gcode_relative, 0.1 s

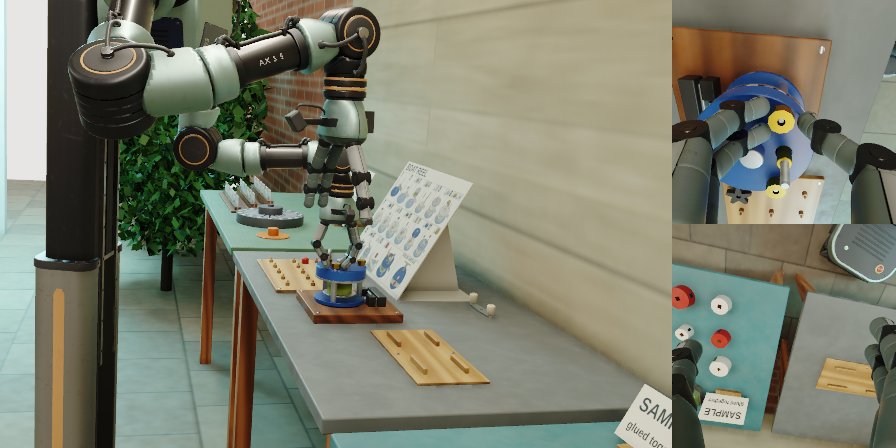R 383 -371 349, 3 0 -100, -50 87 -1, 126, tips 0 -75 146, 12 74 147, -12 74 147. L 370 257 126, 0 0 -100, -95 -30 0, 21, tips 0 19 146, 12 -19 147, -12 -18 147. Base. Camera 407 -1477 519, -2 98 -18, 100 4 7

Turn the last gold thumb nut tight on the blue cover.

T2 G91 G1 X0.6 Y-0.2 Z0.2 A-0.1 B-0.2 C12.2 S20.7
